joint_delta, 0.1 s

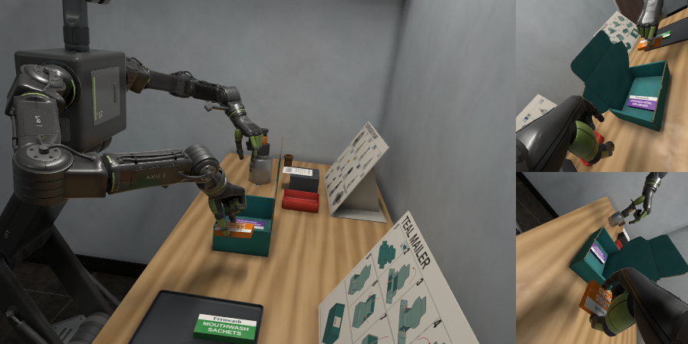R joints 60 56 -69 102 90 -51 -56, 497 -189 926, 33 -2 -94, 7 100 0, 30, tips 15 19 124, 16 82 125, 6 45 62, -10 43 56, -22 41 51. L joints 59 68 -64 115 73 -47 8, 478 222 983, 11 -9 -99, -77 62 -14, 25, tips 15 -19 124, 16 -75 125, 6 -43 74, -10 -40 67, -22 -39 60. Torso joints 457. Base. Camera 634 -1111 1394, -8 94 -32, 99 12 8

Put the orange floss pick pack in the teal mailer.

R513430491485488473501485t502521495i501480497m500500500r500500500l500500501 Lt500501500i500500500m500500500r500500500l500501499 B500500500
